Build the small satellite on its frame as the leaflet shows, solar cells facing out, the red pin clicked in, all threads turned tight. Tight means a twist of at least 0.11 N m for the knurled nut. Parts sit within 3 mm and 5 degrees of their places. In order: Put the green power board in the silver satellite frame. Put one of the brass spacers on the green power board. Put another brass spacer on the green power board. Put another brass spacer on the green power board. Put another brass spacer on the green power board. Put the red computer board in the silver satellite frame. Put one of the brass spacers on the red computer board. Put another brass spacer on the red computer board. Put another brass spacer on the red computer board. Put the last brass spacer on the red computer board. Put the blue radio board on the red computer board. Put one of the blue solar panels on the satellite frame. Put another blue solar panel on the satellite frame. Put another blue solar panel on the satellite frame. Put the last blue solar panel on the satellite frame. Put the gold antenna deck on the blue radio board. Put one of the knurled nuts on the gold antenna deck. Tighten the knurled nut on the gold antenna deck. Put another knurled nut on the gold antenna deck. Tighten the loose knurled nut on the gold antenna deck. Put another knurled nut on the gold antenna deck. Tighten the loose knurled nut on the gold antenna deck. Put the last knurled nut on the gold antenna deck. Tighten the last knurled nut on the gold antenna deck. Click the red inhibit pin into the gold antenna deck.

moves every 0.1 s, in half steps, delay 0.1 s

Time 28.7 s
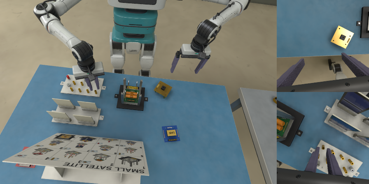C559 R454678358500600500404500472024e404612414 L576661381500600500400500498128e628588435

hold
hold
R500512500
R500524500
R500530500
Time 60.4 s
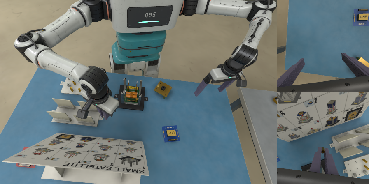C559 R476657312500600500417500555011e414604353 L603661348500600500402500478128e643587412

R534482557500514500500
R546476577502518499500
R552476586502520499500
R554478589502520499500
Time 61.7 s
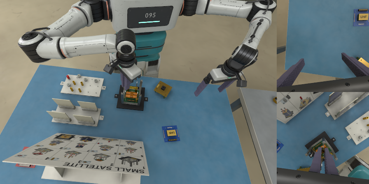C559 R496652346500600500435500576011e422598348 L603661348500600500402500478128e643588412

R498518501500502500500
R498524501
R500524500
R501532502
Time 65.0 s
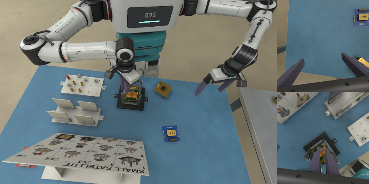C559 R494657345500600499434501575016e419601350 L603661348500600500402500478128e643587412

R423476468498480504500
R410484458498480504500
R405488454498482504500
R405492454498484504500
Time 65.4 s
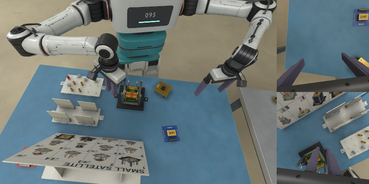C559 R475653337498600498424500564045e406600359 L603661348500600500402500478128e643587412

R405494451497484502500
R407496450495482503500
R408498447495482503500e462498545
R410500443498484504500e470496538
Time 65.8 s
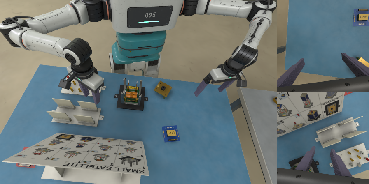C559 R455652326497600495416500554052e395600370 L603661348500600500402500478128e643587412

R410500441497484502500
R412502440495484503500
R414504438495484503500
R416506437495484503500
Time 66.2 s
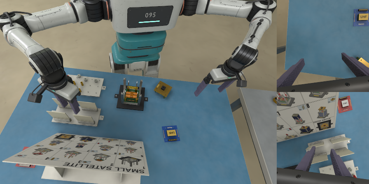C559 R436652313497600492410500544052e391601375 L603661348500600500402500478128e643587412

R416508435495484503500
R418512434497484502500
R421514431497484502500
R423516430494484502500
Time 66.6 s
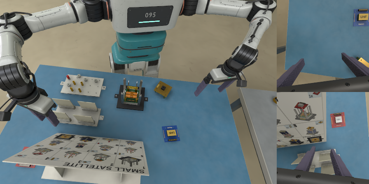C559 R417655299497599490406500533052e392601374 L603661348500600500402500478128e643587412

R426520428494482502500
R428526427495482503500
R431532425495482503500
R436542429494482502500
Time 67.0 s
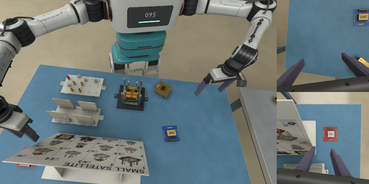C559 R401660284498599487402500520052e398603367 L603661348500600500402500478128e643587412

R447558439494482502500
R460574452492482503500
R481576470
R496568486497496502500
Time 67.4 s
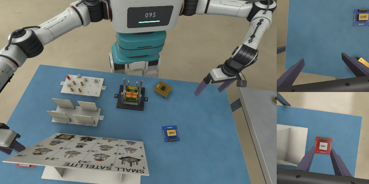C559 R392674274499599484400501509052e406607359 L603661348500600500402500478128e643587412

R502550496
R502532499
R502514499
hold
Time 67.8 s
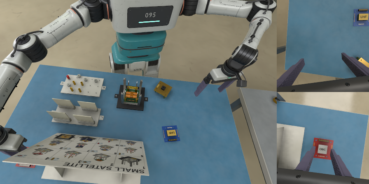C559 R392682274499599483400500509052e406611359 L603661348500600500402500478128e643587412

hold
hold
R500514500
R500528500
R502532499
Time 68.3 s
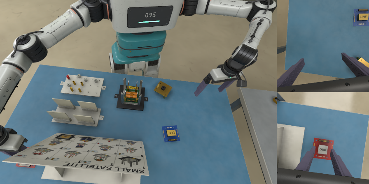C559 R392684274498598483400500509052e407612359 L603661348500600500402500478128e643587412

R502530499
R500524500
R498518501
R500508500
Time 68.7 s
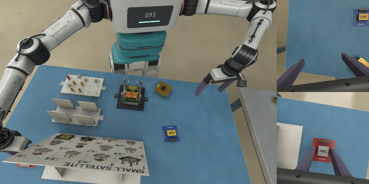C559 R392690274498599483400500509052e408614358 L603661348500600500402500478128e643587412

hold
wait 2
R500500500500500500460
R500500500500500500460
R500500500500500500460
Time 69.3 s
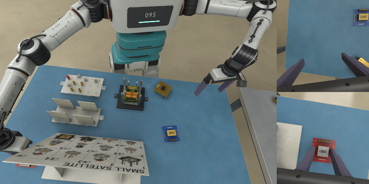C559 R392691274499598483400500509052e408614358 L603661348500600500402500478128e643587412

R500500500500500500460
R500500500500500500490
R500500500500500500490
R500500500500500500490
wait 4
R500488500
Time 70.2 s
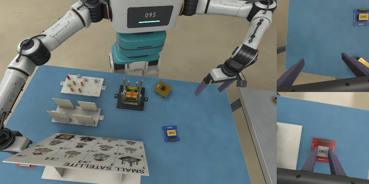C559 R392691274498599483400500509035e408614358 L603661348500600500402500478128e643587412

R500474500
R500452500
R500436500
R500430500
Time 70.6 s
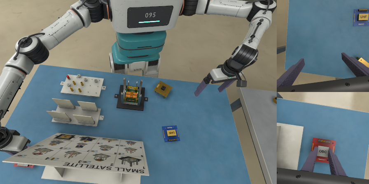C559 R392683274498598483400500509035e406610359 L603661348500600500402500478128e643587412

R500436500
R500452500
R500470500
R500486500
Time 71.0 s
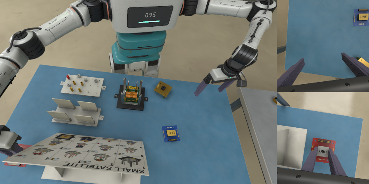C559 R392671274498598483400500509035e405606359 L603661348500600500402500478128e643587412

hold
hold
B498500499
B490500493
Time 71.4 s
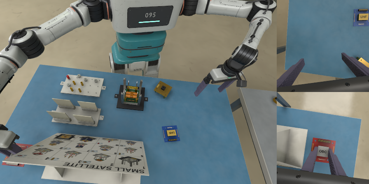C559 R392670274498599483400500509035e405606360 L602661348500600500402500478128e643587412

B475500481
B461501471
R494496509 L496496505 B456501468
B462501472
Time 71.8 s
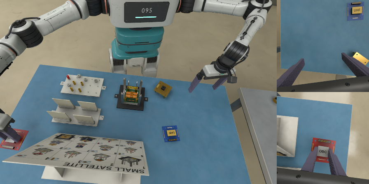C559 R376670298497598483401500516035e397606382 L592660356500600500401500486128e637587416

B477501482
R506502491 L502504496
hold
R502502496
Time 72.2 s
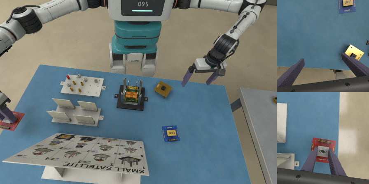C559 R371670307497598483402500519035e394606391 L589661359500600500401500489128e635587418

hold
hold
hold
hold
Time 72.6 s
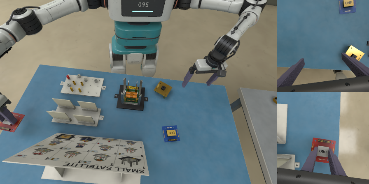C559 R371670307497598483402500519035e394606391 L589661359500600500401500489128e635587418

R509484504
R521468508
R546460516500498500500
R571460526
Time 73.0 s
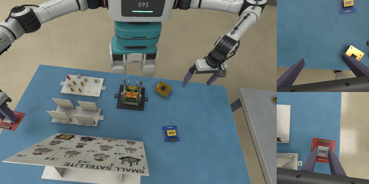C559 R376665309496598483402500519035e391604395 L589661359500600500401500489128e635587418

R589466532502498499500
R595472535502496499500
R600478534
R601480536501498497500
